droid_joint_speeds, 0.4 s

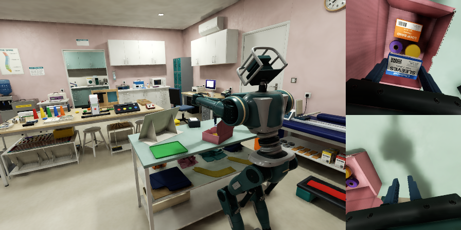R joints 91 38 -93 78 -86 95 20, 523 -234 142, -13 -5 -99, 34 -94 0, 22. L joints 97 9 -104 89 -82 78 7, 434 -24 123, -1 0 -100, 95 31 -1, 73. Torso joints 364. Base. Camera -675 944 609, 88 -41 -26, -43 -90 -5

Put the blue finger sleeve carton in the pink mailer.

[0.00, 0.00, 0.00, 0.00, 0.00, 0.00, 0.00, 0.80, -0.31, -0.38, -0.13, -0.53, -0.15, -0.17, -0.09, 0.42, 0.000, 0.000, 0.000, 0.000]
